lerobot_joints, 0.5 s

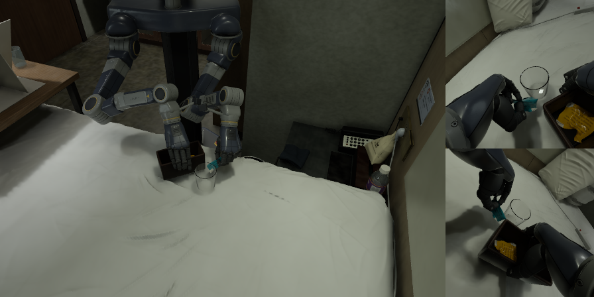R joints 11 65 -69 93 36 -87 49, 510 41 712, -2 -1 -100, 94 33 -2, 78, tips 15 2 125, 22 100 126, 4 90 126, -13 93 122, -27 96 107. L joints -39 45 54 105 -18 -93 -6, 544 167 715, 7 -30 -95, -97 -24 0, 0, tips 17 -35 106, 19 -53 109, 7 -44 67, -10 -41 59, -22 -40 54. Torso joints 321. Base. Camera 1294 149 1481, -73 3 -68, 3 100 1
{"right_j1.pos": 10.9, "right_j2.pos": 65.3, "right_j3.pos": -68.8, "right_j4.pos": 92.6, "right_j5.pos": 36.3, "right_j6.pos": -87.1, "right_j7.pos": 48.6, "right_grip.pos": 81, "right_thumb_x.pos": 15.3, "right_thumb_y.pos": 2.1, "right_thumb_z.pos": 124.9, "right_index_x.pos": 21.6, "right_index_y.pos": 99.9, "right_index_z.pos": 126.1, "right_middle_x.pos": 4.0, "right_middle_y.pos": 89.9, "right_middle_z.pos": 126.1, "right_ring_x.pos": -12.7, "right_ring_y.pos": 92.9, "right_ring_z.pos": 121.6, "right_little_x.pos": -27.2, "right_little_y.pos": 96.0, "right_little_z.pos": 106.6, "left_j1.pos": -39.3, "left_j2.pos": 45.1, "left_j3.pos": 54.0, "left_j4.pos": 104.9, "left_j5.pos": -18.4, "left_j6.pos": -93.3, "left_j7.pos": -5.6, "left_grip.pos": 0, "left_thumb_x.pos": 17.4, "left_thumb_y.pos": -35.4, "left_thumb_z.pos": 106.2, "left_index_x.pos": 19.2, "left_index_y.pos": -52.9, "left_index_z.pos": 108.7, "left_middle_x.pos": 6.5, "left_middle_y.pos": -43.9, "left_middle_z.pos": 67.0, "left_ring_x.pos": -9.8, "left_ring_y.pos": -41.4, "left_ring_z.pos": 59.0, "left_little_x.pos": -21.6, "left_little_y.pos": -40.2, "left_little_z.pos": 53.6, "t1.pos": 321.5, "forward.pos": 0.0, "left.pos": 0.0, "turn_left.pos": 0.0}

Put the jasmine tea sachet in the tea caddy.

{"right_j1.pos": 20.3, "right_j2.pos": 65.2, "right_j3.pos": -65.6, "right_j4.pos": 85.8, "right_j5.pos": 54.4, "right_j6.pos": -73.9, "right_j7.pos": 11.6, "right_grip.pos": 65, "right_thumb_x.pos": 14.9, "right_thumb_y.pos": 45.0, "right_thumb_z.pos": 119.8, "right_index_x.pos": 21.5, "right_index_y.pos": 85.5, "right_index_z.pos": 128.9, "right_middle_x.pos": 4.1, "right_middle_y.pos": 83.2, "right_middle_z.pos": 125.2, "right_ring_x.pos": -12.8, "right_ring_y.pos": 93.0, "right_ring_z.pos": 121.5, "right_little_x.pos": -27.0, "right_little_y.pos": 90.8, "right_little_z.pos": 108.6, "left_j1.pos": -39.2, "left_j2.pos": 47.9, "left_j3.pos": 51.1, "left_j4.pos": 107.2, "left_j5.pos": -26.3, "left_j6.pos": -95.2, "left_j7.pos": -0.2, "left_grip.pos": 0, "left_thumb_x.pos": 17.7, "left_thumb_y.pos": -38.5, "left_thumb_z.pos": 104.9, "left_index_x.pos": 19.9, "left_index_y.pos": -49.0, "left_index_z.pos": 106.5, "left_middle_x.pos": 6.5, "left_middle_y.pos": -43.7, "left_middle_z.pos": 66.3, "left_ring_x.pos": -9.9, "left_ring_y.pos": -41.3, "left_ring_z.pos": 59.0, "left_little_x.pos": -20.9, "left_little_y.pos": -41.1, "left_little_z.pos": 52.9, "t1.pos": 321.6, "forward.pos": 0.0, "left.pos": 0.0, "turn_left.pos": 0.0}
